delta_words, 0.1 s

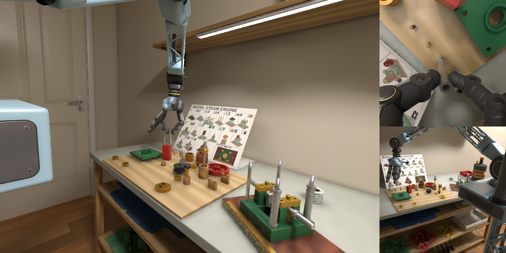R -92 166 954, -6 100 -1, -100 -6 -3, 8, tips 0 -15 175, 30 101 174, 0 17 177, -30 102 174. Camera 1096, 1 15 99, 100 -5 0

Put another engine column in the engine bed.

R right 28 up 15 near 36 cw 2 close 8t500529484i500500500m500455472r500507495
